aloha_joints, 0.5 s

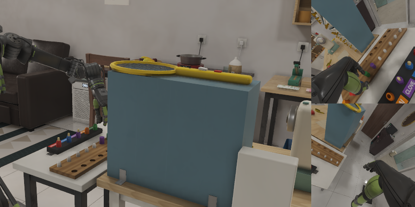R joints 89 36 -62 113 -117 104 -114, 482 -123 287, 0 0 -100, 100 0 0, 96, tips 15 -12 123, 21 106 124, 4 106 125, -13 107 122, -28 104 102. L joints 47 56 -44 100 56 -63 20, 546 295 84, 3 -2 -100, -97 24 -3, 13, tips 15 -27 124, 15 -66 125, 6 -44 74, -10 -41 66, -21 -39 59. Torso joints 341. Base. Camera 1472 -646 538, -55 79 -27, 81 58 4
[0.812, 0.984, -0.775, 1.744, 0.984, -1.105, 0.356, 0.14, 0.015, -0.027, 0.124, 0.015, -0.066, 0.125, 0.006, -0.044, 0.074, -0.010, -0.041, 0.066, -0.021, -0.039, 0.059, 1.557, 0.636, -1.084, 1.971, -2.036, 1.810, -1.993, 1.00, 0.015, -0.012, 0.123, 0.021, 0.106, 0.124, 0.004, 0.106, 0.125, -0.013, 0.107, 0.122, -0.028, 0.104, 0.102, 0.341, 0.000, 0.000, 0.000]

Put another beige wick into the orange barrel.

[0.953, 0.872, -0.752, 1.234, 1.165, -1.046, -0.087, 0.14, 0.015, -0.027, 0.124, 0.014, -0.066, 0.125, 0.006, -0.044, 0.075, -0.010, -0.040, 0.066, -0.021, -0.039, 0.059, 1.557, 0.636, -1.084, 1.973, -2.035, 1.811, -1.992, 1.00, 0.015, -0.012, 0.123, 0.021, 0.106, 0.124, 0.004, 0.106, 0.125, -0.013, 0.107, 0.122, -0.028, 0.104, 0.102, 0.341, 0.000, 0.000, 0.000]
